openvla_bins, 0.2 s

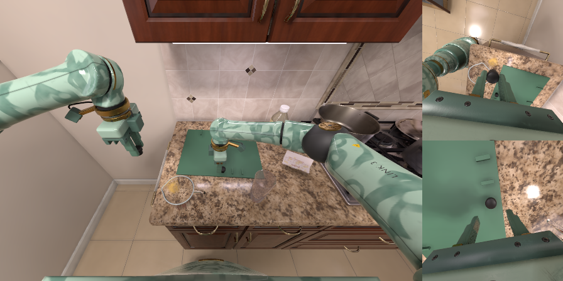R 35 107 642, 0 71 71, 0 71 -71, 60. L -222 22 421, 0 70 71, 0 -71 70, 26. Base. Head 0 45. Camera 597, 0 -71 -71

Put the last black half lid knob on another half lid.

142 136 136 128 127 129 92 128 128 128 128 128 128 2 128 128 128 128 128
